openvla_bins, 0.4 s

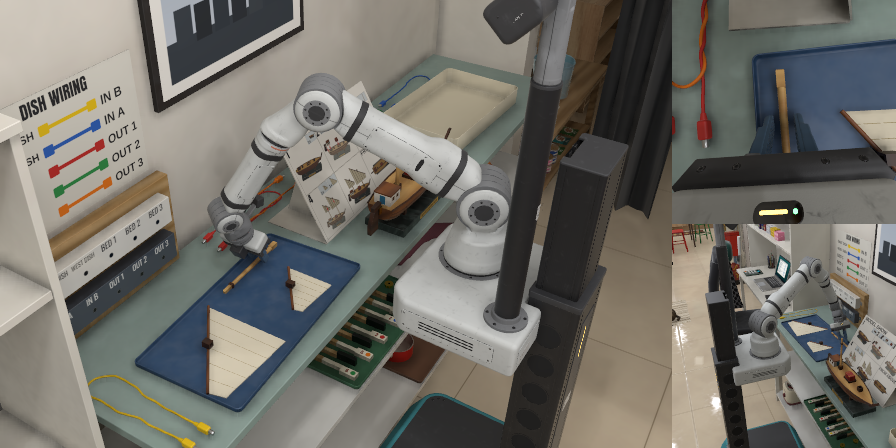R -197 79 1945, 25 45 86, 87 29 -40, 26. Base. Camera 1224, 0 -81 -58

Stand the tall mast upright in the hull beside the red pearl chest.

128 129 129 128 128 128 61 128 128 128
